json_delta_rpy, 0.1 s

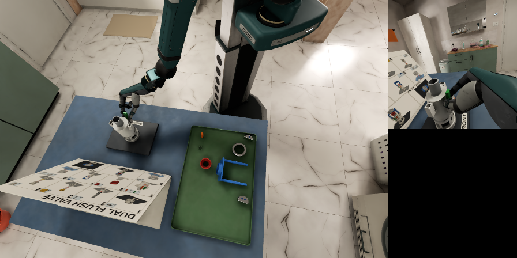R 136 -669 982, 57 -57 -60, -67 -74 7, 1, tips 15 34 124, 16 57 126, 6 44 70. Base. Camera 562 -524 1582, -39 10 -91, 41 91 -7

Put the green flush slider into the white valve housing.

{"arm": {"position": {"x": 0.1, "y": 0.0, "z": -1.1}, "grip": 0.00}}
